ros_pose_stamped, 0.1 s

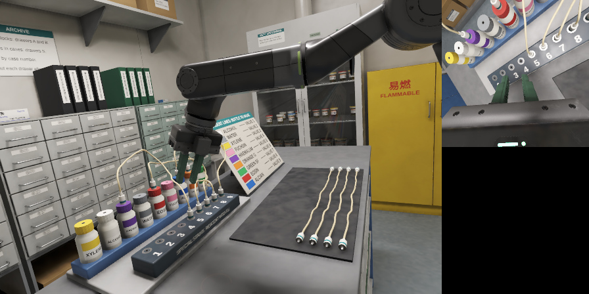R 732 64 179, 36 13 -92, -44 -85 -29, 24. Base. Camera 331 519 356, 53 -82 -19, -85 -52 -13
pose: {position: {x: 0.7324, y: 0.0641, z: 0.1787}, orientation: {x: -0.947, y: 0.253, z: -0.161, w: 0.112}}
gripper: {position: 0.0236}
base: {forward: 0.0000, left: 0.0000, turn_left: 0.000}

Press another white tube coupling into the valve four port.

pose: {position: {x: 0.7022, y: 0.0458, z: 0.1732}, orientation: {x: -0.936, y: 0.307, z: -0.108, w: 0.136}}
base: {forward: -0.0002, left: -0.0002, turn_left: 0.000}
